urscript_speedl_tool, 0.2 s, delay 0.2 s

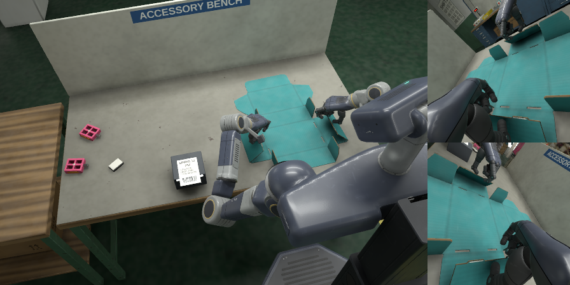R 393 1115 941, -14 99 5, -93 -14 34, 22, tips 17 21 107, 16 73 108, 6 44 74, -10 40 66, -21 39 59. L 114 1114 875, 10 99 10, -69 14 -71, 21, tips 17 -22 107, 17 -73 108, 6 -43 74, -10 -40 66, -22 -39 59. Base. Camera 1172, -5 79 61, 100 6 0

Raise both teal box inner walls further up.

speedl(in_tool([-0.051, -0.073, -0.062, 0.03, -0.01, -0.02]), a=5) # right
rq_move(198) # right
set_thumb([0.000, 0.000, 0.000]) # right
set_index([0.000, 0.000, 0.000]) # right
set_middle([0.000, 0.000, 0.000]) # right
set_ring([0.000, 0.000, 0.000]) # right
set_little([0.000, 0.000, 0.000]) # right
speedl(in_tool([-0.043, 0.077, -0.065, -0.02, 0.00, 0.02]), a=5) # left
rq_move(197) # left
set_thumb([0.000, -0.005, -0.002]) # left
set_index([0.002, 0.008, -0.003]) # left
set_middle([0.000, 0.000, 0.000]) # left
set_ring([0.000, 0.000, 0.000]) # left
set_little([0.000, 0.000, 0.000]) # left
set_base([0.000, 0.000, 0.00])
